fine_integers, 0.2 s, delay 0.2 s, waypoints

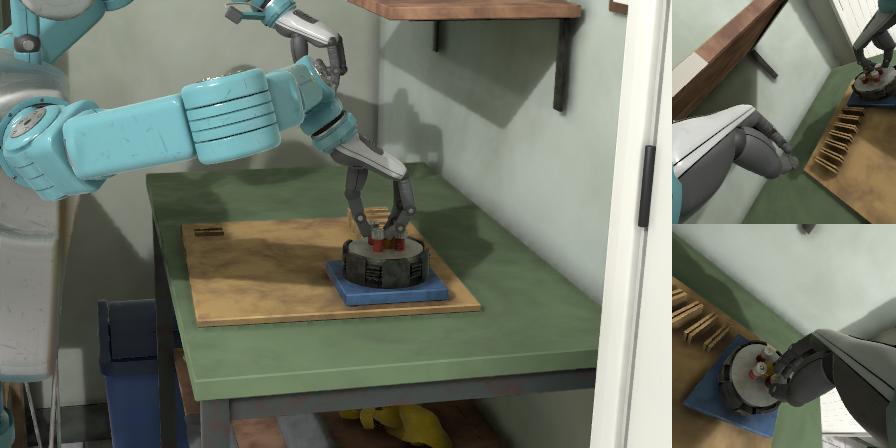R 547 -311 106, 0 0 -100, 91 -41 0, 16, tips 15 31 124, 24 61 125, 7 63 125. L 622 25 236, 13 -12 -98, -73 66 -18, 1, tips 16 -35 124, 16 -59 125, 7 -43 74. Base. Camera -153 -1614 561, 42 86 -29, 90 -44 1
54694,-31056,10584,26362,17042,47,1605,1454,3106,12389,2377,6148,12543,672,6273,12539,62225,2540,23567,-12476,27937,-2465,89,1568,-3501,12422,1572,-5864,12541,653,-4316,7449,0,0,0

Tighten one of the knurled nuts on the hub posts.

54680,-31087,10382,26430,17024,-17,1126,1554,3405,12489,2375,5797,12588,664,5874,12539,62252,2449,23460,-12477,27941,-2461,139,1552,-3397,12497,1564,-5869,12540,679,-4333,7403,-10,-4,-1
